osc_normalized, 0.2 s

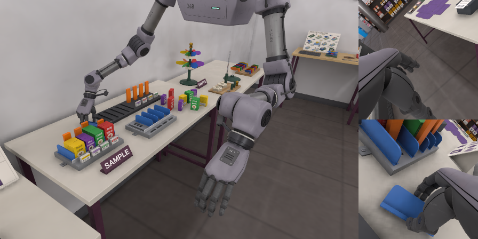R 374 -486 22, -8 -4 -100, 89 46 -9, 46, tips 16 17 124, 23 77 126, 5 77 125, -11 40 66, -27 38 59. L 487 386 219, 0 0 -100, -100 0 0, 96, tips 15 12 123, 26 -105 124, 5 -106 125, -16 -106 122, -40 -102 103. Base. Camera 880 597 660, -66 -58 -47, -67 74 4

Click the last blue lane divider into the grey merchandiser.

[0.000, 0.000, 0.000, 0.000, 0.000, 0.000, 0.06, 0.000, 0.000, 0.000, 0.000, 0.000, 0.000, 0.000, 0.000, 0.000, 0.000, 0.000, 0.000, 0.000, 0.000, 0.000, 0.000, 0.000, 0.000, 0.000, 0.000, 0.000, -1.00, 0.000, 0.000, 0.000, 0.000, 0.000, 0.000, 0.000, 0.000, 0.000, 0.000, 0.000, 0.000, 0.000, 0.000, 0.000, 0.000, 0.000, 0.000]
